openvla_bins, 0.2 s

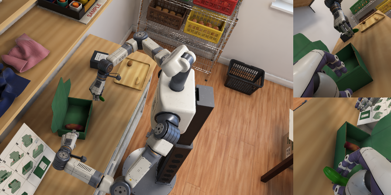R -305 -3 1702, -14 53 84, -42 73 -53, 20, tips 15 27 124, 23 62 125, 6 62 125, -10 42 56, -22 42 51. L -402 242 1495, -11 19 98, -14 97 -21, 34, tips 15 -22 124, 23 -71 125, 6 -72 126, -10 -40 66, -21 -39 59. Base. Camera 2366, 15 -59 -79

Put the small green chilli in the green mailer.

100 156 101 126 111 103 14 128 128 128 128 128 128 128 128 128 128 128 128 128 128 128 128 128 128 128 128 128 91 128 128 128 128 128 128 128 128 128 128 128 128 128 128 128 128 128 128
